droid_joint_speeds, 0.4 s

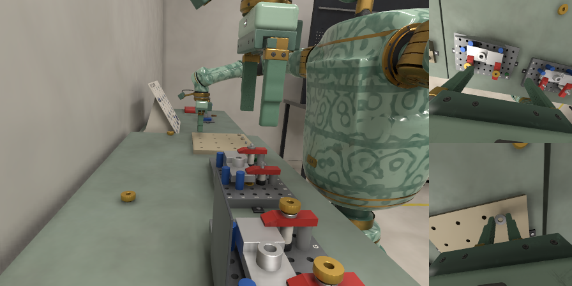R joints 97 72 -103 99 114 -91 55, 458 -424 33, 0 0 -100, 1 -100 0, 24. L joints 118 69 -93 113 149 -127 90, 420 343 224, -1 -1 -100, 0 -100 1, 110. Torso joints 308. Base. Camera 514 703 269, -10 -96 -25, -99 9 6

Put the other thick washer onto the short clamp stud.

[0.24, -0.17, -0.12, 0.54, 0.06, -0.13, 0.75, 0.99, -0.01, 0.00, 0.00, 0.00, -0.01, 0.01, 0.00, 0.00, 0.002, 0.000, 0.000, 0.000]
